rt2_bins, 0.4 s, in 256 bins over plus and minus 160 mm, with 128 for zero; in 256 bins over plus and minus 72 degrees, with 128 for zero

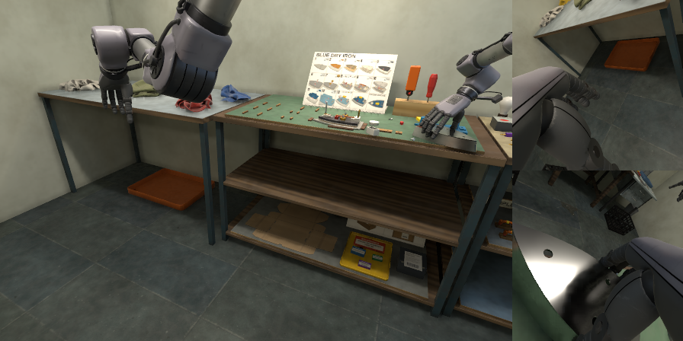R 249 -597 819, 17 -1 -99, 7 100 1, 96, tips 16 -9 123, 26 103 125, 5 104 125, -16 103 121, -39 99 105. L 592 425 925, 0 0 -100, -100 0 0, 96, tips 15 12 123, 26 -105 124, 5 -106 125, -16 -106 122, -40 -102 103. Base. Camera -322 475 1141, 80 -42 -43, -46 -89 1

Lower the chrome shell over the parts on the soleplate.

0 128 128 133 128 128 128 36 128 128 128 128 128 128 128 128 128 128 128 128 128 128 128 128 128 128 128 128 128 0 128 128 128 128 128 128 128 128 128 128 128 128 128 128 128 128 128 128
